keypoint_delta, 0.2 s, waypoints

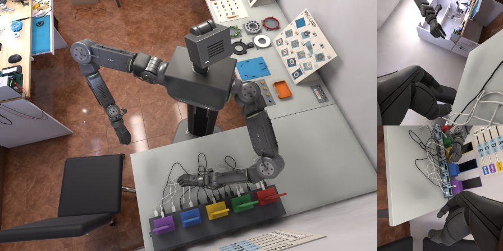R -365 1137 372, -28 90 -32, 74 0 -67, 15, tips 13 20 105, 13 59 105, 6 37 62, -8 34 55, -18 33 50. L -48 1194 153, -56 79 -26, 82 46 -34, 14, tips 12 -21 104, 13 -58 106, 5 -37 62, -8 -34 55, -18 -33 50. Base. Camera 2103, -1 93 38, 100 1 0

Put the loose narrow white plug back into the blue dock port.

R500500501500500500500499499t500500499i500500500m500500499r500500500l500500499 L475505501551517493537527493t500500500i500499500m500500500r500500499l500500499
